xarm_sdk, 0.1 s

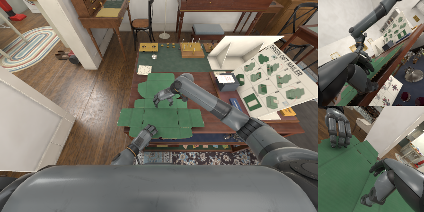R 510 -29 861, -1 0 -100, -2 100 0, 72, tips 17 2 123, 28 91 125, 6 91 125, -17 92 121. L 323 34 834, 52 -38 -77, -62 45 -64, 32, tips 17 -23 124, 26 -71 125, 6 -71 125, -15 -71 121. Base. Head 0 58. Camera 120 1 1468, 53 0 -85, 0 -100 0
right.set_servo_cartesian([510.1, -29.2, 861.4, 179.8, -0.5, -178.7])
right.set_gripper_position(639)
right.move_thumb(17.0, 2.5, 123.1)
right.move_index(27.6, 90.9, 124.5)
right.move_middle(5.6, 91.4, 125.0)
right.move_ring(-16.6, 91.5, 121.0)
left.set_servo_cartesian([323.4, 34.0, 833.6, -140.0, 0.0, -126.0])
left.set_gripper_position(282)
left.move_thumb(16.9, -22.5, 123.9)
left.move_index(25.7, -70.8, 124.9)
left.move_middle(5.6, -70.9, 124.8)
left.move_ring(-14.7, -71.1, 121.1)
base.move(0.0, 0.0, 0.0)
head.move(0.1, 57.9)

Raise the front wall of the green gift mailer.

right.set_servo_cartesian([498.6, -32.0, 846.7, 179.9, -0.5, -180.3])
right.set_gripper_position(637)
right.move_thumb(16.9, 3.3, 123.3)
right.move_index(27.5, 91.2, 124.5)
right.move_middle(5.6, 90.6, 124.8)
right.move_ring(-17.1, 91.9, 121.1)
left.set_servo_cartesian([323.2, 33.9, 834.0, -140.2, 0.1, -126.0])
left.move_thumb(17.0, -22.4, 123.9)
left.move_index(25.4, -70.2, 124.3)
left.move_middle(5.6, -70.5, 124.8)
left.move_ring(-15.1, -71.2, 121.1)
